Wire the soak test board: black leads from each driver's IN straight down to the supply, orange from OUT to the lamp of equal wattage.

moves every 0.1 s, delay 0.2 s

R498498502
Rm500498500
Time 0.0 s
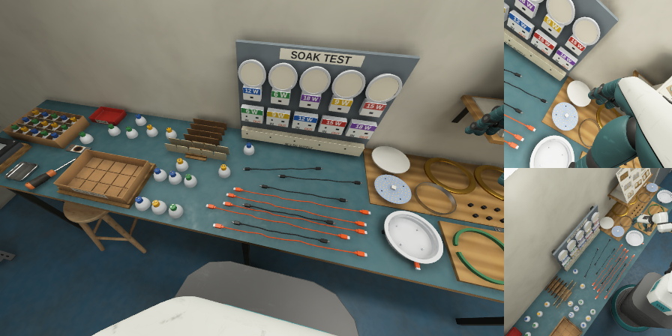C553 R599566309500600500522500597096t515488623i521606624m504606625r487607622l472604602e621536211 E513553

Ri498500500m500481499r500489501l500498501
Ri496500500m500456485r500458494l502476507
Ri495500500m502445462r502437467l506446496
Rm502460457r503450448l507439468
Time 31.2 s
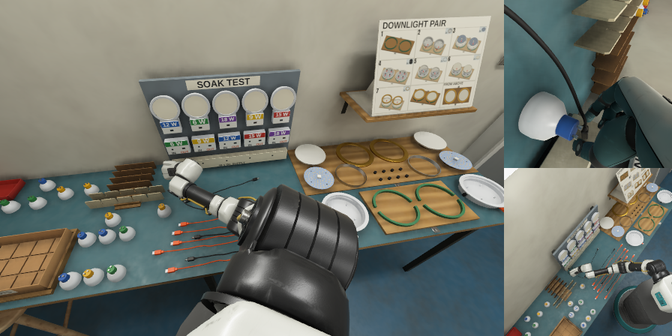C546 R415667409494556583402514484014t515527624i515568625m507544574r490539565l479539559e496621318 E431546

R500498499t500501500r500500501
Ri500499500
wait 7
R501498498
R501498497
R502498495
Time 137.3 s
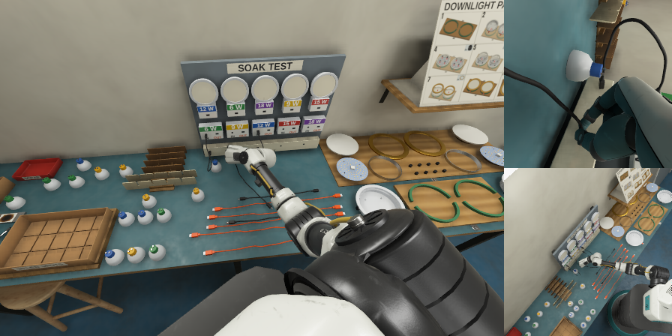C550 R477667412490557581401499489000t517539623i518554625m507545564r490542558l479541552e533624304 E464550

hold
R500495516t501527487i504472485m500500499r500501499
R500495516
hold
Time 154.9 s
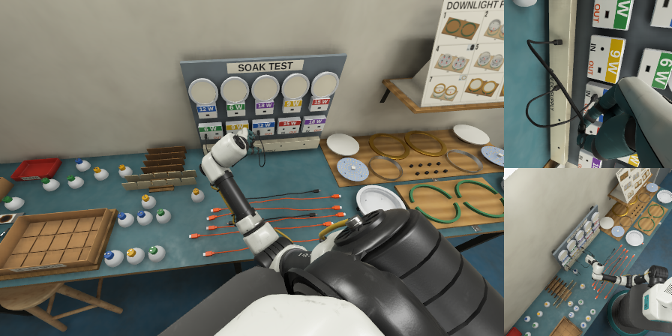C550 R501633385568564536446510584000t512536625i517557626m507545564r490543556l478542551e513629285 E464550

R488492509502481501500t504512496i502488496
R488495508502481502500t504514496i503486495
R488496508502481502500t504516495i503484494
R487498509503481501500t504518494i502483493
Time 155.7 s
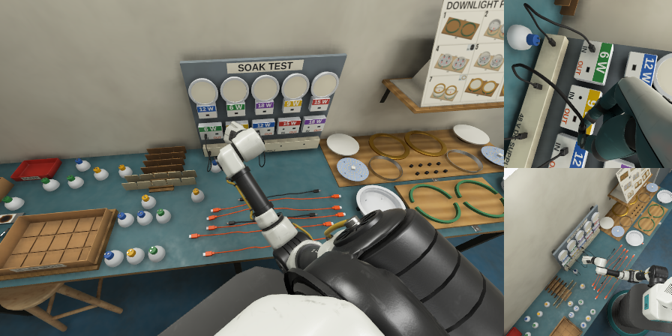C550 R489630395535562570409504542000t511536625i516556626m507545563r490543556l478542551e525630288 E464550

R488507509503480501500
R488509510503481501500
R489511511503481502500
R490512513502483502500
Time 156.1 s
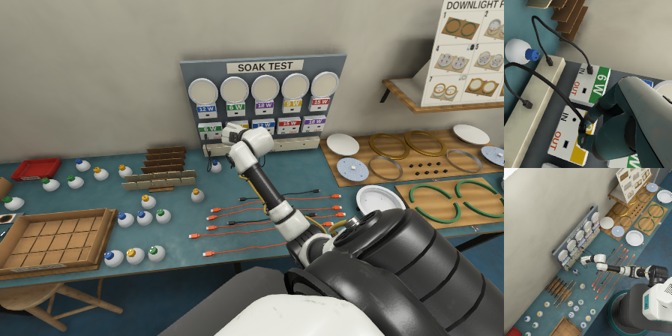C550 R483633399513559580401501515000t511536625i516557626m507545563r490543556l478542551e533628292 E464550

R491513514502485501500
R494512514502490501500
R496509512502494501500t506518494i503482493
R498504507501497501500t505516495i502484494
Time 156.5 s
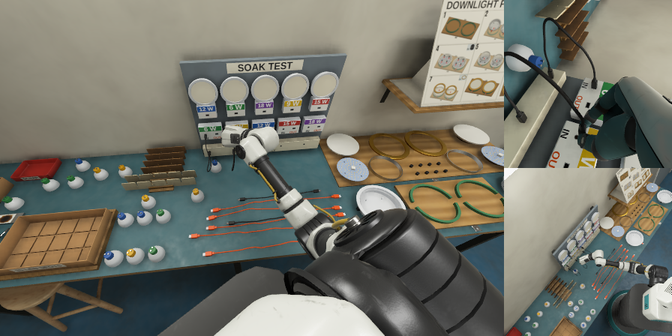C550 R478638405494556583400500492000t511536625i516557626m507545563r490543556l478542551e539625298 E464550

Rt505511497i501489497
hold
hold
Rt503511497i502488496m500500501
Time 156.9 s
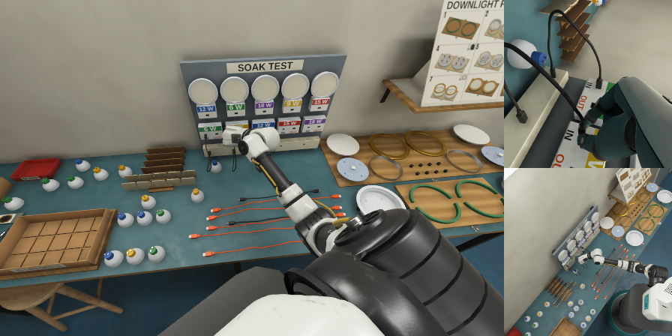C550 R477641408490555583401499489000t512536625i516557627m507545563r490543556l478542551e539623301 E464550

R499498499
R499498502499497500500t503513496i502487495
R499498504499495500500i502488496m500500499
R499498504
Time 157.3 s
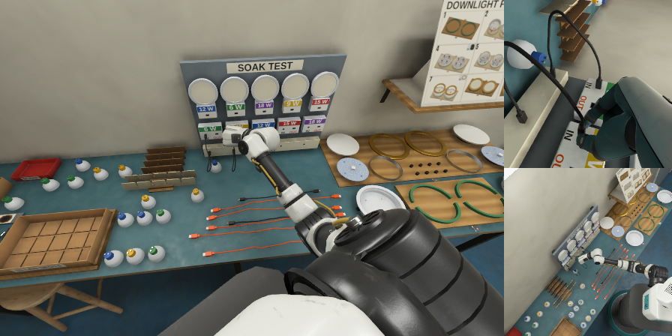C550 R477641408489555583401499488001t512535625i516557627m507545564r490543556l478542551e539623301 E464550

R499499503499499500500t503513496
R499498505
R499498506
R499498503
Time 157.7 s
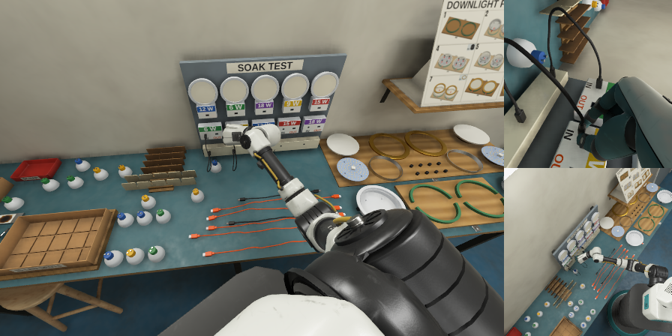C550 R477641411486556582401498484000t512536625i516557627m507545563r490543556l478542551e539622304 E464550

R499498501t503513496i502486495
Rt503515495i502484494
Rt503517494i503482493
Rt503520493i503481493
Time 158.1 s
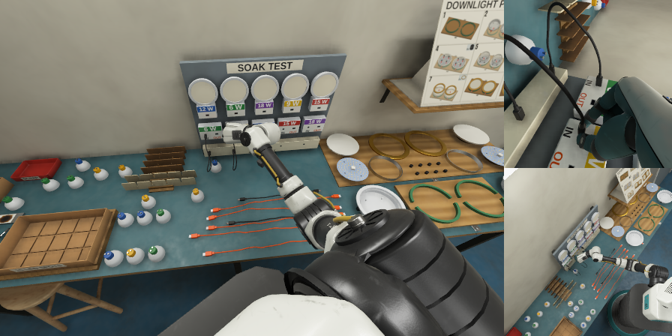C550 R477641412486556582401498484000t512536625i516557627m507545563r490543556l478542551e538621306 E464550

Rt504523492i504479492
Ri503478491
R498498501
R499499503t504522492i504479491
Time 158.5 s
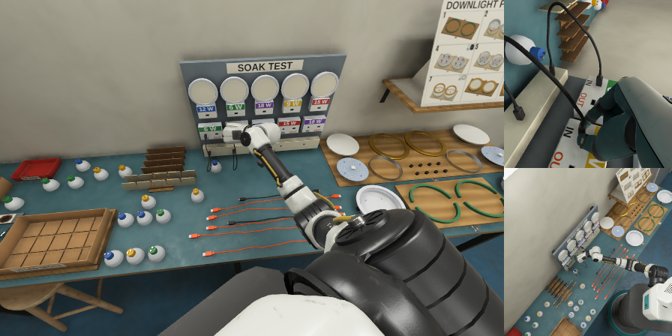C550 R477641412486556582401498484000t512536625i516557626m507545562r490543556l478542551e538621306 E464550

R500499504
R499499506
R499498508t508521493
hold
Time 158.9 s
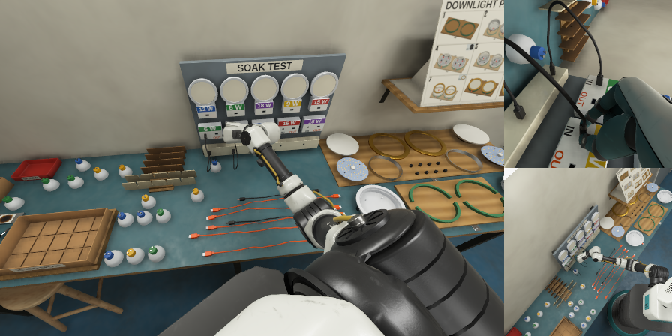C550 R477641413486556581401498484000t510537624i516557626m507545562r490543556l478542551e538620307 E464550

R499499506
hold
Rt504521492
hold
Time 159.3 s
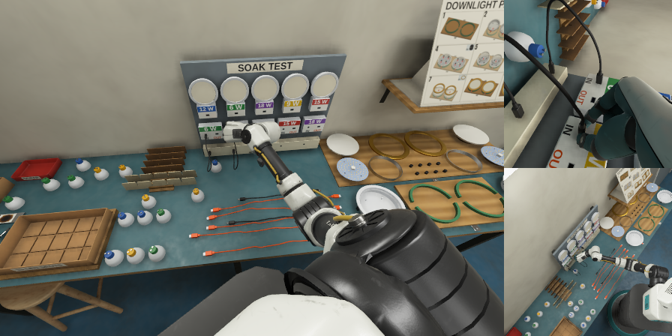C550 R477641414486556581401498484000t513536625i516557626m507545562r490543556l478542551e537620308 E464550

hold
R499499503
R498499503
R498499504
R498499505
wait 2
R498500504
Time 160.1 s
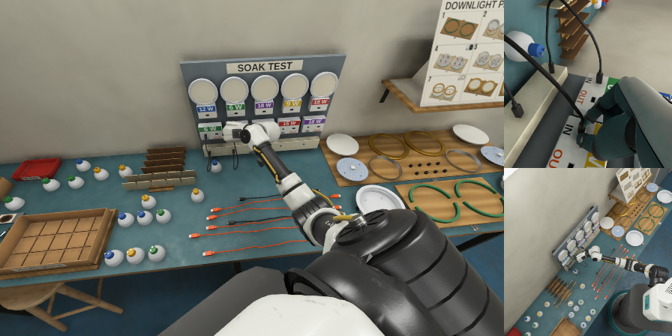C550 R477640415486556581401498484000t513536625i516557626m507545562r490543556l478542551e537620308 E464550

R497500503
R497500505t502521493
R497500507
hold
R497500508t504521492
hold
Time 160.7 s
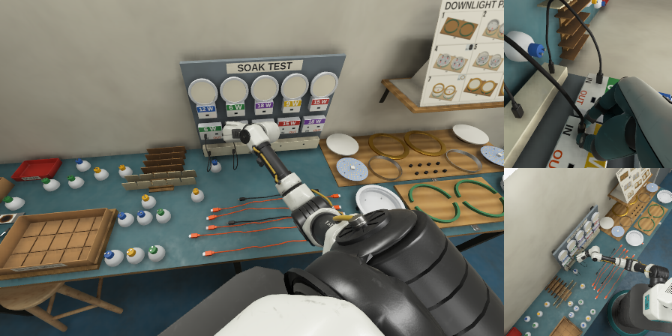C550 R476641415486556581401498484000t513536625i516557626m507545562r490543556l478542551e536620309 E464550

hold
hold
R498500505t502516495i502484494
R498499502t501505499i501494499
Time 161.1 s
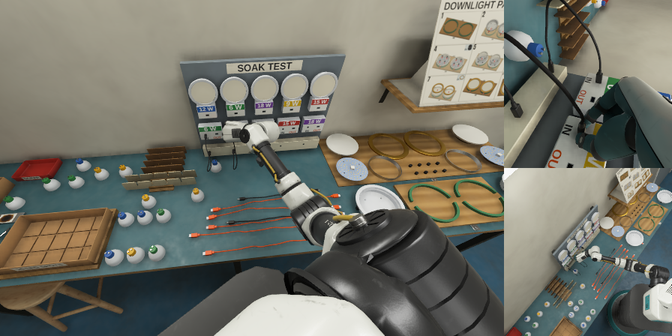C550 R476640416486556582401498485000t514536625i516557626m507545562r490543556l478542551e536620310 E464550

R499499501t500499500i500501500
R499498500t500497500i500503500
R499498499t500495500i500505499
R499498498t500489499i499511498m500499505r500498503l501498502
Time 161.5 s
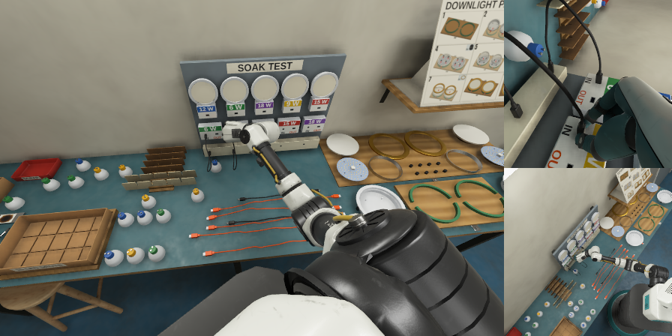C550 R477640414486556582401498484001t514535625i516558627m507545562r490543556l478542551e537620308 E464550

R500496495t500488499i499509499m500499504r500499503l500499503
R501494492i499505500m500499507r500498507l500498506
R502492489t500499500i499500500m499500506r500500504
R502490486t500503501m499501504r500500504l500500503
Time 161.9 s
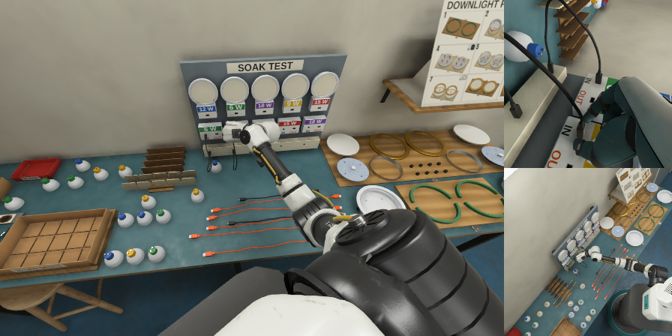C550 R477640413486556582401498484015t515526624i515567625m507544566r490542558l478540553e538620307 E464550

R500487481500498500500t500504501i500499500m500500502r500500502l501500502
R498488475500495500500i500499500m500500502r500500502
R493490467500490499500m500499503
R487494460500486498500m500500502r500499501l500500501
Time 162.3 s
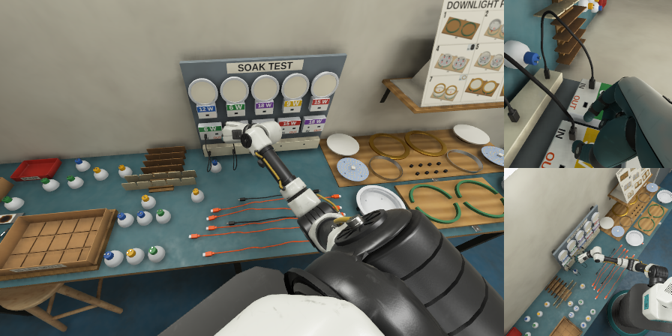C550 R477636408485556581401498483015t515525625i515568625m506544571r490541564l478540558e541622304 E464550

R483499458500483498500r500499501
R480505460499481498500
R479508463499480499500m500500501
R478510464499479499500
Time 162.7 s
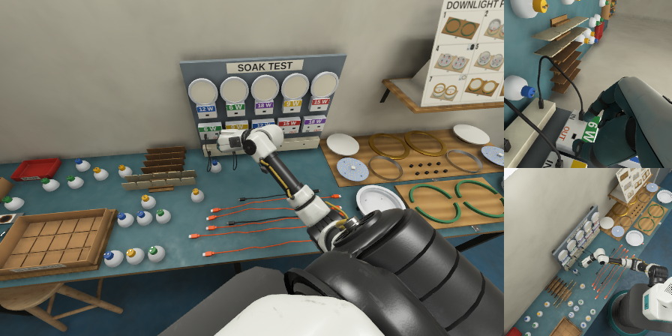C550 R472634392472556578406501466014t515526625i515567625m506543574r490540565l478539559e546624299 E464550

R478512466500480499500
R478513467500480499500
R478513467499480499500
R479513468499480499500
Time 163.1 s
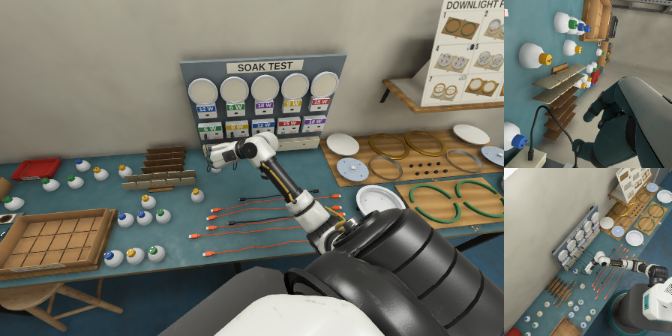C550 R463639377452558566420502440014t515526625i515567625m506543574r490540566l478539559e545625296 E464550

R479513469499480500500
R480514470499480500500
R480514469500480500500
R480514469500480501500
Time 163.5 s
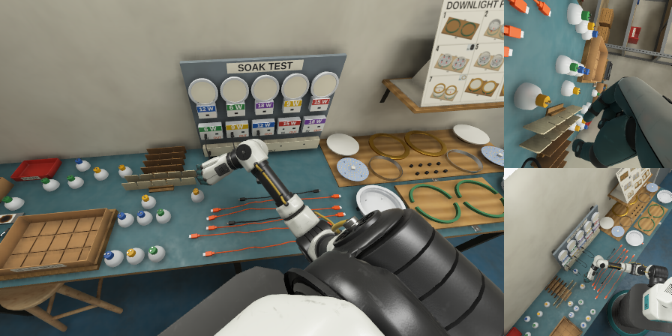C550 R453645363436558550440502420014t515526625i515567625m506543574r490540566l478539559e538627294 E464550

R480514469499480501500
R480514470499481500500
R481514471500481500500
R481514470499481501500
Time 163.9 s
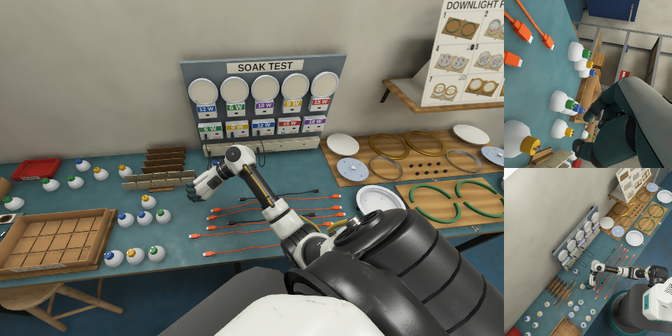C550 R445652350423558528466502406014t515526625i515567625m506543574r490540566l478539559e528628293 E464550

R482513471499481501500
R484512474500483501500
R486509478500485501500
R489506482500489500500
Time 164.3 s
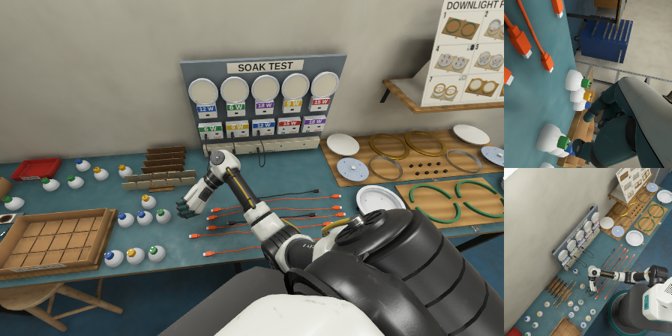C550 R437658337418557506493501400014t515526625i515567625m506543574r490540566l478539559e516627291 E464550

R494503490500494500500
hold
hold
hold
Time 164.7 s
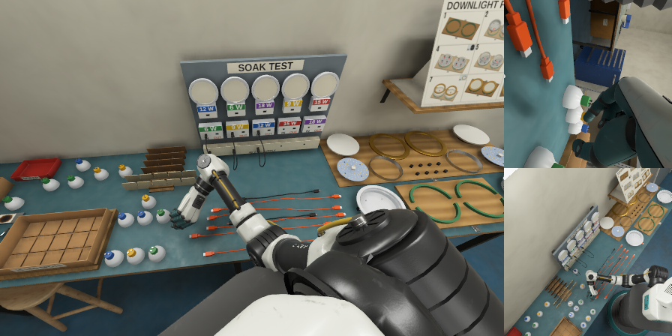C550 R432662329417556492510501400014t515526625i515567625m506543574r490540566l478539559e509626291 E464550

R500498498
hold
B498496500
B494490500
